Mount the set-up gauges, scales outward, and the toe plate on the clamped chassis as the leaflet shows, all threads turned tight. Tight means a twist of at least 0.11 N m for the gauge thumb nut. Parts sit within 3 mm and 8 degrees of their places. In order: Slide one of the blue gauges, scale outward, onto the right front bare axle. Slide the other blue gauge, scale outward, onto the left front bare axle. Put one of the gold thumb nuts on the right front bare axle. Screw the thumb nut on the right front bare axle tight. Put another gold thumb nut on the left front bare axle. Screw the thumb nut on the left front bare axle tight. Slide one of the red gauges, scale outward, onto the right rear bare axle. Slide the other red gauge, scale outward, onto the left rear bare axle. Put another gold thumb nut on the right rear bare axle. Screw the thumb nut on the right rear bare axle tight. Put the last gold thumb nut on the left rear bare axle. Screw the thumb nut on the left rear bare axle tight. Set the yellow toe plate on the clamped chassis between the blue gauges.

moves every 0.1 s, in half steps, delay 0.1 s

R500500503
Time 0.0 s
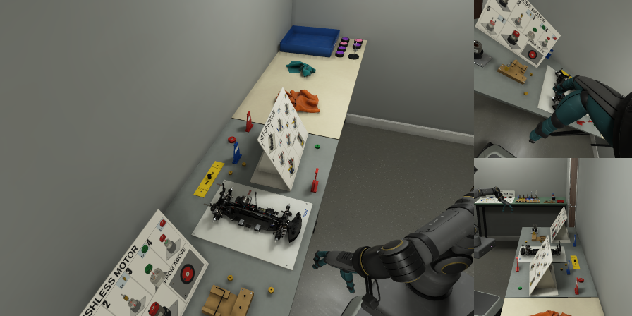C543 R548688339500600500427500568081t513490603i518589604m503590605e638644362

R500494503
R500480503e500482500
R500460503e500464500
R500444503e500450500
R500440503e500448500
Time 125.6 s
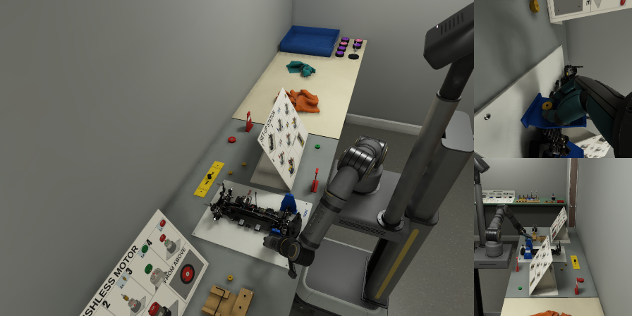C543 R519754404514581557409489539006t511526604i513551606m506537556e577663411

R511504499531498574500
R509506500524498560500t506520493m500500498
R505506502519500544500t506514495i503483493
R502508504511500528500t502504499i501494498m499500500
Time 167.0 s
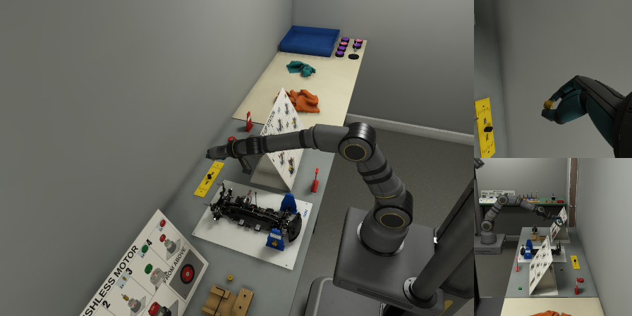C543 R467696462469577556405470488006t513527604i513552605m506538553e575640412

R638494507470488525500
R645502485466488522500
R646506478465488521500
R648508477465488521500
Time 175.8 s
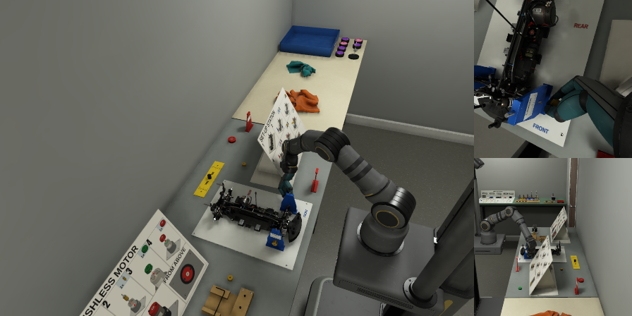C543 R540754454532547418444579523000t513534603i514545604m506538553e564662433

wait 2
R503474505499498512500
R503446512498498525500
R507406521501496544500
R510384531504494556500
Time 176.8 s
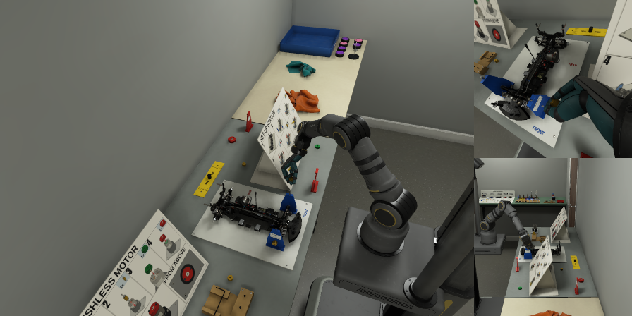C543 R542733461513561422416548524000t513534603i514545604m506538553e577649432

R524512562550502541500
R527516562556502536500
R530514563562502529500
R532512564563502521500
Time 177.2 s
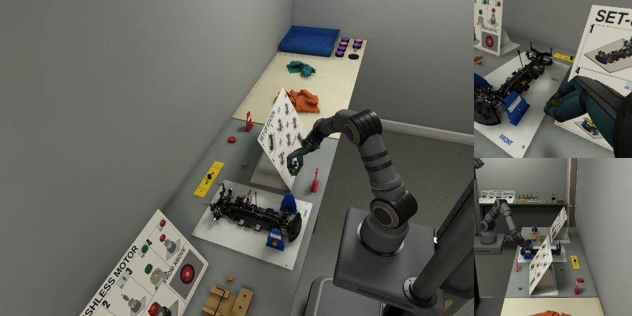C543 R545733473492582443407514534000t513534603i514545604m506538553e584645432

R535510565566502513500
R535506565567502506500
R537502565569500501500t501507498
R538500562569500497500
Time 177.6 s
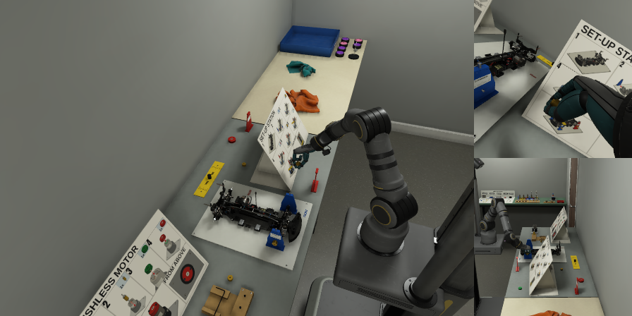C543 R551736487482597484407488535000t513534603i514545604m506538553e590642430

R539496561569500492500
R541494560567502488500t500503499i500497499
R543490559566502485500
R542494558566502480500
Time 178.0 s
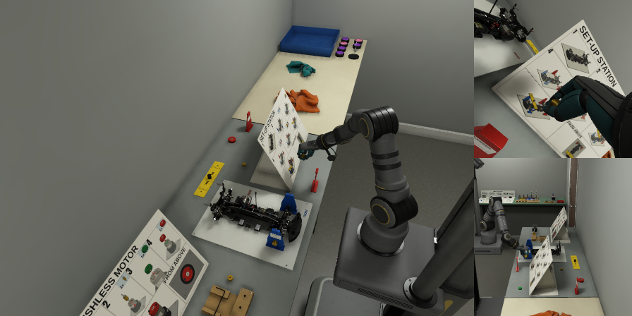C543 R558735498485597520407479529000t514534603i514545604m506538553e593640428

R541506556565502479500
R542524551565502474500
R543544550564504472500
R543558550563504469500t501506498i501495498
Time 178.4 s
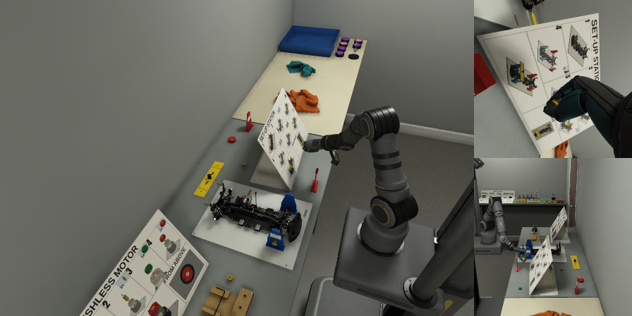C543 R566736509496582556405480522000t514534603i514545604m506538553e593641429

R544564548562506467500t501507498i501494498
R543562546561508465500i501493498
R541560541555508468500
R535558532548506471500t500507497e464590554
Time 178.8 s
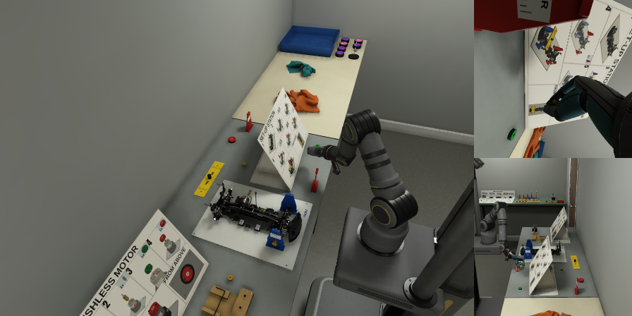C543 R575747520514551585402493520000t514534603i514545604m506538553e583655442

R524560522535504479500t500508497i501493497e475584547
R512560512521502488500e486572537
R504550505t500506498i501495498
R501536502t500504499i501497499
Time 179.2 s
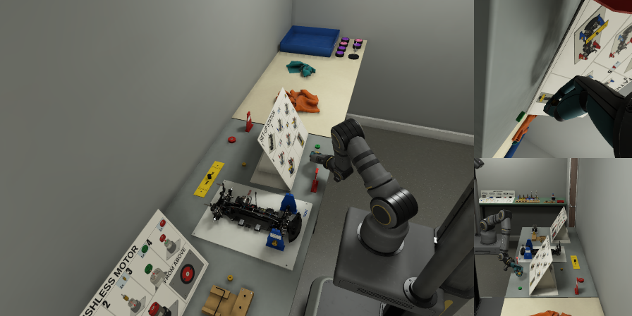C543 R580757524521532593402500522000t514534603i514544604m506538553e579668449

R498518501
R497508499
Rt500502500i500499500
Rm500499501
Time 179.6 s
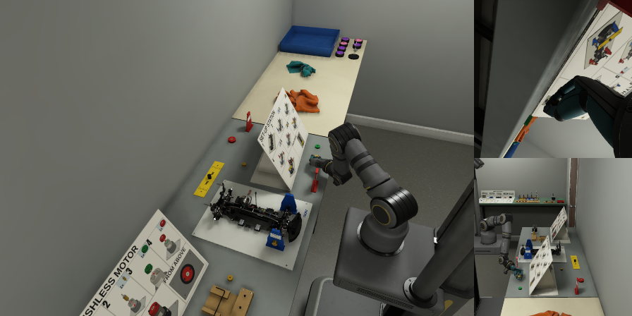C543 R580760524521531593402500522000t514534603i515545604m506538553e579671450

Rm500499502
Rt500503499
R500504500
R500508500500502500500
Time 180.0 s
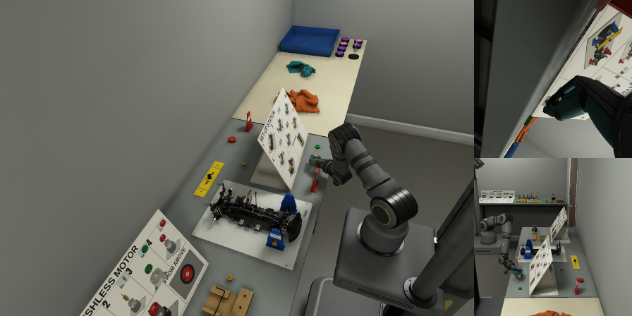C543 R580760524521531593402500522000t514533604i514546604m506537554e579671450

R500514500t500503499i500497499
R500518500t500505498i500495498
R500518500t500506498i500494498m500500499
R500512500t500504499i500496499
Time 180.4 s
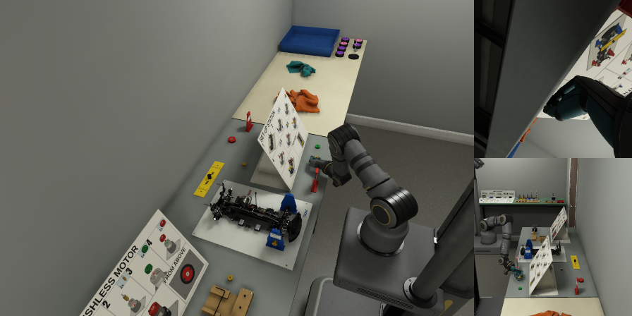C543 R580763524522531593403500523000t514534604i514545604m506537555e579673451

Rt500501500i500499500m499500500
R500502500t500499500i500501500m500500501
Rt500498500i500502500
Rt500498500i500503500
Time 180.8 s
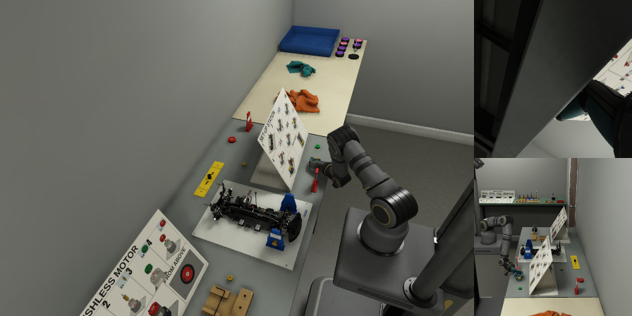C543 R580764524522531593403500523000t513533604i514546604m505537554e579674451

Rt500497500i500503500
Rt500493500i499507500m500500501
Rt500486500i499514500m500499504
Ri499516501
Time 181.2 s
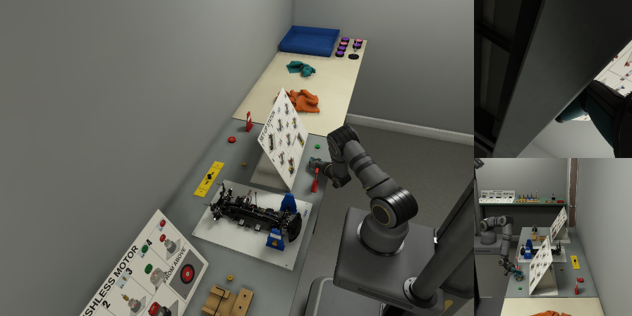C543 R580764524522531593403500523002t513529604i514550604m506537555e579674451

Rt500492501i500508501m499501503
Rt500497501i500501501m499501504
Rm499500505
R500498500i500498500m500500502
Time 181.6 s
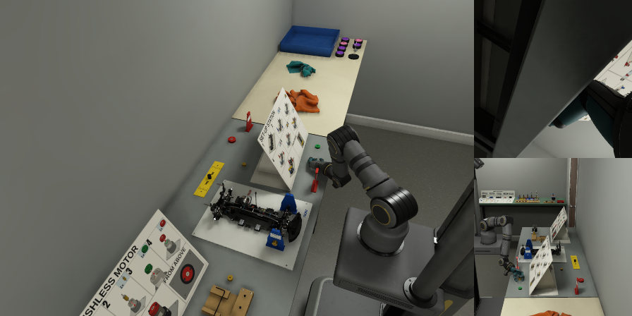C543 R580764524522531593403500523020t513518605i513562605m505537560e579674451

R500494500m500500501
R500486500
R499474498
R499464498
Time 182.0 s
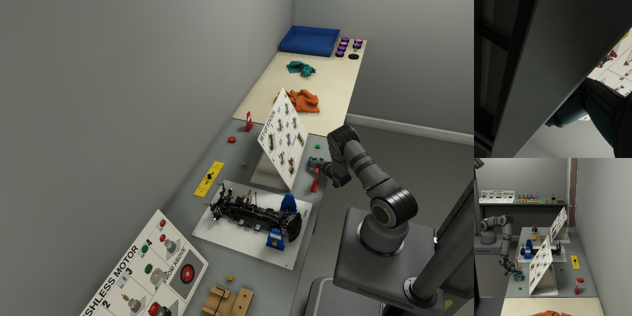C543 R580763524522531593403500523019t513518605i513561605m505537562e579672451

R498456501
R498454501
R500464500
R500474500
